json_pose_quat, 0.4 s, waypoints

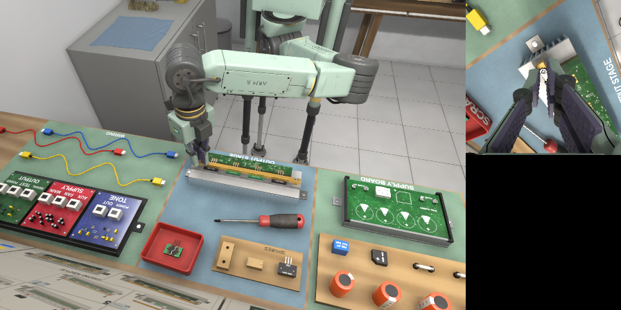R 698 -70 76, 0 0 -100, -91 42 0, 7. Camera 1102 182 622, -61 -24 -75, -36 93 -1
{"arm": {"position": [0.698, -0.070, 0.076], "rotation": [0.001, -0.538, 0.843, 0.000], "gripper": 0.007}}

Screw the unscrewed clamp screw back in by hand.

{"arm": {"position": [0.701, -0.075, 0.076], "rotation": [0.000, -0.077, 0.997, 0.000], "gripper": 0.000}}
